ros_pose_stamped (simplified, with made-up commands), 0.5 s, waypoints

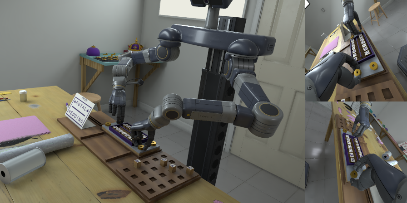R 396 -159 53, 4 5 -100, 60 80 6, 28, tips 15 25 124, 23 68 125, 7 69 126, -10 41 66, -22 39 59. L 463 85 51, 1 -5 -100, -14 99 -5, 20, tips 13 -29 123, 23 -63 124, 7 -66 125, -10 -43 56, -22 -42 51. Base. Camera 1062 742 530, -66 -69 -32, -74 66 10
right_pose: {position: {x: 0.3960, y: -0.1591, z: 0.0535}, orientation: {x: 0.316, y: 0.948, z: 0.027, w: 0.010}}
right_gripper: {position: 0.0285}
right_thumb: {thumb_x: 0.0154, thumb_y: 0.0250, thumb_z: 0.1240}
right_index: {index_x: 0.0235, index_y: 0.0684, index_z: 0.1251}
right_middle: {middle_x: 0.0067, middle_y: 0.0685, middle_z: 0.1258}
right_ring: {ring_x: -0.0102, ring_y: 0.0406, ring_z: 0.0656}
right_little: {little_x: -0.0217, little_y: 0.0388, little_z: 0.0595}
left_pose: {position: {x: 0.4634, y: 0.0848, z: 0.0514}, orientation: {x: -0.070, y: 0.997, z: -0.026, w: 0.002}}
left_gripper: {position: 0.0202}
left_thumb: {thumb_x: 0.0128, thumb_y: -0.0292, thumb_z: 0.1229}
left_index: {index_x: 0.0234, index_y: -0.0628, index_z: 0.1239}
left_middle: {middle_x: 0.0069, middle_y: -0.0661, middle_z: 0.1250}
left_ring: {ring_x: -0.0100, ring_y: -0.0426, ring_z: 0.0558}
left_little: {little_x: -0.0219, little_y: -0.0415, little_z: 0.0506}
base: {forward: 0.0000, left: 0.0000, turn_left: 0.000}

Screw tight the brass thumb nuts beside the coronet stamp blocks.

right_pose: {position: {x: 0.3970, y: -0.1595, z: 0.0498}, orientation: {x: 0.320, y: 0.947, z: 0.028, w: 0.010}}
right_gripper: {position: 0.0069}
right_thumb: {thumb_x: 0.0159, thumb_y: 0.0333, thumb_z: 0.1234}
right_index: {index_x: 0.0236, index_y: 0.0625, index_z: 0.1249}
right_middle: {middle_x: 0.0067, middle_y: 0.0625, middle_z: 0.1248}
right_ring: {ring_x: -0.0103, ring_y: 0.0406, ring_z: 0.0655}
right_little: {little_x: -0.0214, little_y: 0.0387, little_z: 0.0596}
left_pose: {position: {x: 0.4645, y: 0.0856, z: 0.0502}, orientation: {x: -0.170, y: 0.985, z: -0.029, w: 0.002}}
left_gripper: {position: 0.0030}
left_thumb: {thumb_x: 0.0171, thumb_y: -0.0511, thumb_z: 0.1165}
left_index: {index_x: 0.0217, index_y: -0.0529, index_z: 0.1212}
left_middle: {middle_x: 0.0058, middle_y: -0.0543, middle_z: 0.1204}
left_ring: {ring_x: -0.0099, ring_y: -0.0412, ring_z: 0.0602}
left_little: {little_x: -0.0209, little_y: -0.0396, little_z: 0.0550}
